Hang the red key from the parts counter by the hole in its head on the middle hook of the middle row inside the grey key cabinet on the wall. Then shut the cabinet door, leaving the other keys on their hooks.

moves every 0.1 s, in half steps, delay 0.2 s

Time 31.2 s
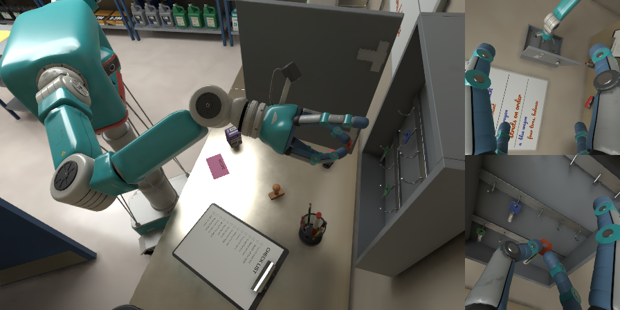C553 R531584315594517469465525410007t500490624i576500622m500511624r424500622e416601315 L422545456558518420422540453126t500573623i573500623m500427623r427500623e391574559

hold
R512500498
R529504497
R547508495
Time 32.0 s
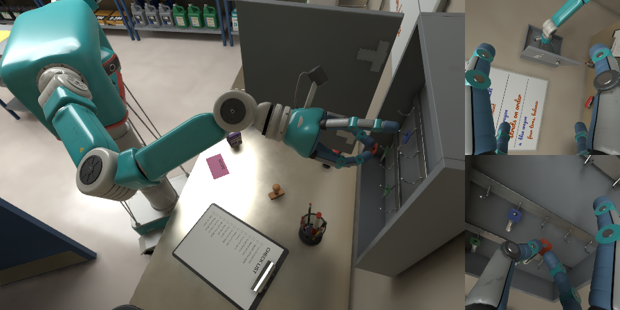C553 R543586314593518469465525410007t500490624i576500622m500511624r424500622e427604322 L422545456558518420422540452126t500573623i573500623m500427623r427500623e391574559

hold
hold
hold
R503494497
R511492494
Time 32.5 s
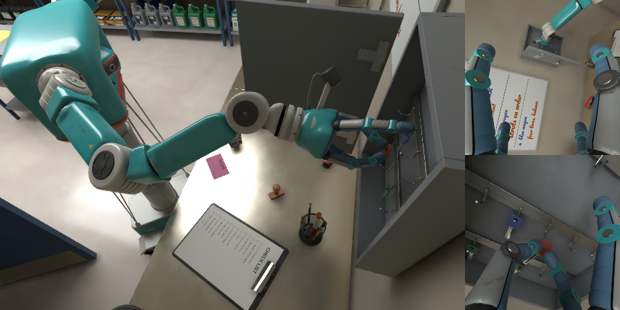C553 R546587314593517469465525410007t500490624i576500622m500511624r424500622e429604324 L422545456558518420422540453126t500573623i573500623m500427623r427500623e391574559

R513494494
R512496496500498500500
R509500495
R507502494
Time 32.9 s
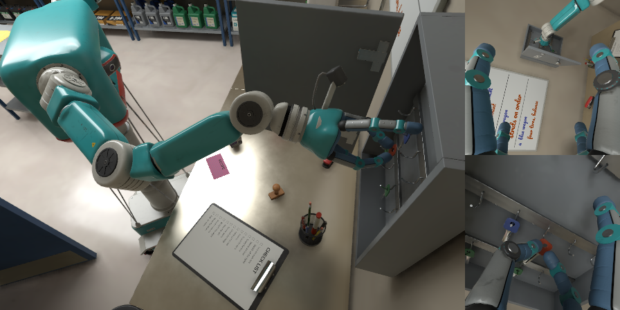C553 R548586313593517469465525410007t500490624i576500622m500511624r424500622e431604327 L422545456558518420422540453126t500573623i573500623m500427623r427500623e391574559

R506502496
R505504498
R505504498
R505504498
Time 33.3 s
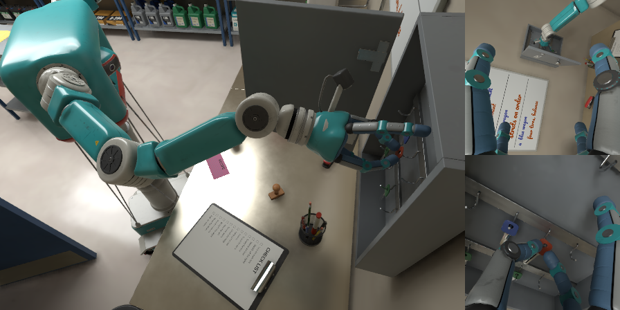C553 R550587312594517469466525410007t500490624i576500622m500511624r424500622e433604328 L422545456558518420422540453126t500573623i573500623m500427623r427500623e391574559

R505502498
R506500496
R503498497
hold
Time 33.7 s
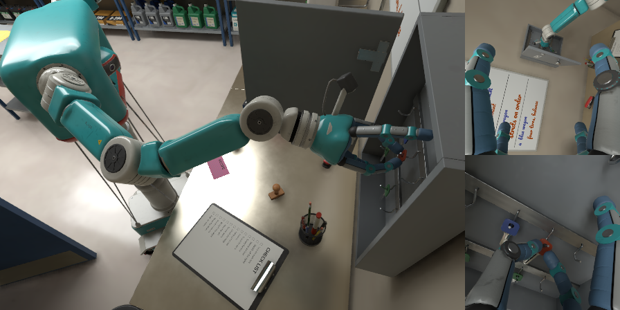C553 R552588311594517469466525410007t500490624i576500622m500511624r424500622e434604329 L422545456558518420422540453126t500573623i573500623m500427623r427500623e391574559

hold
hold
Rt500506496i505500498m500491494r495500498
R498498499t500497498i512500493m500501498r488500493
Rt500491500i515500490m500508500r485500490
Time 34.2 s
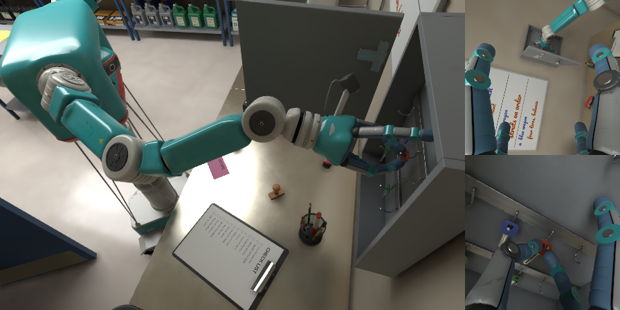C553 R552589311594517469466525410007t500490624i577500621m500511623r423500621e434604330 L422545456558518420422540453126t500573623i573500623m500427623r427500623e391574559

Rt500490500i512500492m500509500r488500492
Ri510500493m500508501r490500493
Rt500497500i507500495r493500495
Rm500501500
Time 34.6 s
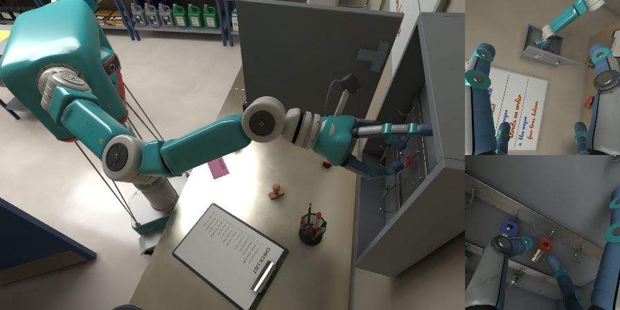C553 R552589311594517469466525410024t500481623i593500611m500518623r407500611e434604330 L422545456558518420422540453126t500573623i573500623m500427623r427500623e391574559

hold
hold
Rt500501500
R491496501
R483496504
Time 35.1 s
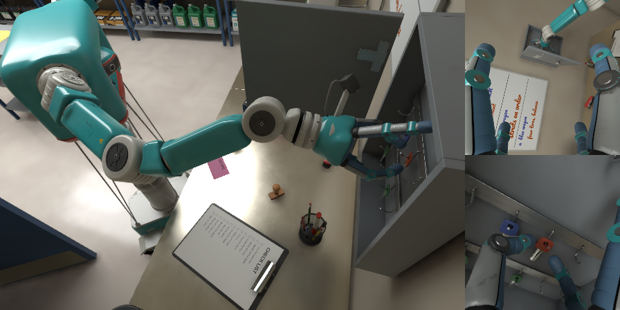C553 R552589311594517469466525410026t500480623i596500608m500519623r405500609e434604330 L422545456558518420422540453126t500573623i573500623m500427623r427500623e391574559

R472496506
R459496510
R449496514
R444496516
